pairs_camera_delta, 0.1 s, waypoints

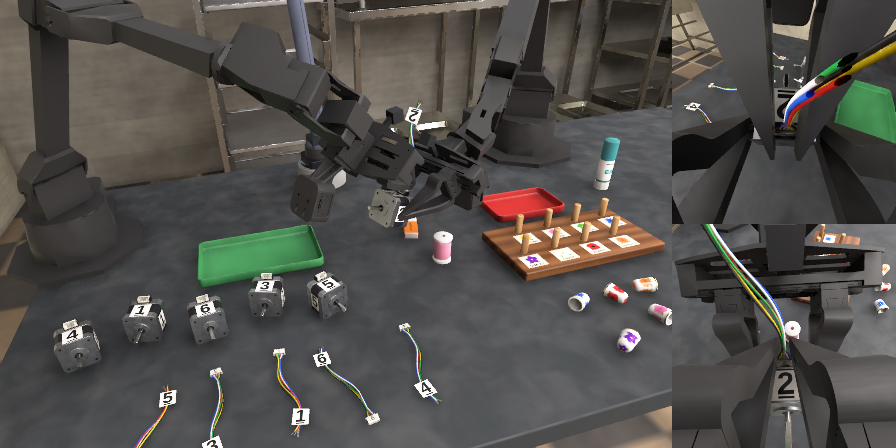R 92 -55 627, 59 40 70, 59 38 -72, 9. L 79 -21 634, -69 69 -20, -59 -39 71, 42. Camera 419, -6 -86 -50

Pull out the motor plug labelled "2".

R: position x=-2 y=+0 z=+0 rotation rx=-0.1 ry=+0.0 rz=-0.1 grip=-4 | L: position x=-2 y=+1 z=-2 rotation rx=-0.6 ry=-0.2 rz=+0.5 grip=-4
